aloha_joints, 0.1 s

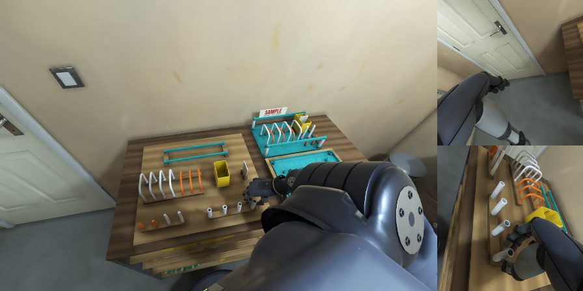R joints -47 21 28 121 62 -57 -52, 241 -356 77, 0 0 -100, 86 50 0, 19, tips 15 29 124, 24 64 125, 6 62 125, -10 40 66, -21 39 60. L joints 24 61 9 141 67 -107 41, 392 317 430, 0 0 -100, -100 0 0, 96, tips 15 12 123, 21 -106 124, 4 -106 125, -13 -107 122, -28 -104 102. Torso joints 850. Base. Head -41 49. Camera 109 -52 758, 50 -44 -75, -66 -75 0
[0.411, 1.071, 0.152, 2.455, 1.169, -1.872, 0.724, 1.00, 0.015, 0.012, 0.123, 0.021, -0.106, 0.124, 0.004, -0.106, 0.125, -0.013, -0.107, 0.122, -0.028, -0.104, 0.102, -0.812, 0.365, 0.485, 2.108, 1.090, -0.994, -0.902, 0.19, 0.015, 0.029, 0.124, 0.024, 0.064, 0.125, 0.006, 0.062, 0.125, -0.010, 0.040, 0.066, -0.021, 0.039, 0.060, 0.850, 0.000, 0.000, 0.000, -0.722, 0.850]

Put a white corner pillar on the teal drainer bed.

[0.411, 1.071, 0.153, 2.455, 1.169, -1.872, 0.724, 1.00, 0.015, 0.012, 0.123, 0.021, -0.106, 0.124, 0.004, -0.106, 0.125, -0.013, -0.107, 0.122, -0.028, -0.104, 0.102, -0.812, 0.365, 0.485, 2.108, 1.090, -0.994, -0.901, 0.13, 0.015, 0.032, 0.124, 0.024, 0.060, 0.125, 0.006, 0.059, 0.125, -0.010, 0.040, 0.066, -0.020, 0.039, 0.060, 0.850, 0.000, 0.000, 0.000, -0.721, 0.850]
